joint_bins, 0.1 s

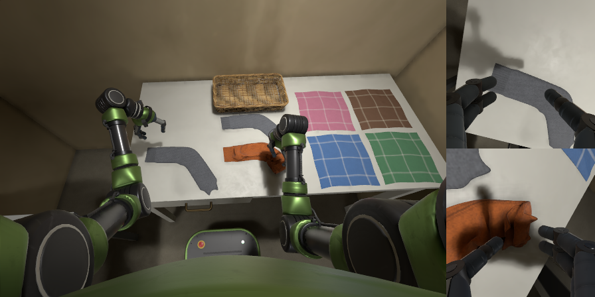R joints 6 2 104 12 -92 140, 456 -275 868, -31 -22 -93, -76 -53 38, 48, tips 0 -33 145, 12 32 146, -12 32 146. L joints 15 20 89 42 -104 102, 583 280 927, 0 0 -100, 25 -97 0, 65, tips 0 42 146, 12 -40 147, -12 -40 147. Torso joints 677. Base. Head -3 62. Camera 98 -3 1663, 47 -2 -88, -5 -100 0

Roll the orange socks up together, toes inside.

132 124 133 134 131 124 116 128 125 128 128 130 128 128 130 128 128 128 128 128 128 128 132 128 128 128 128 128 128 128 128 128 128 128 128 128 128 128
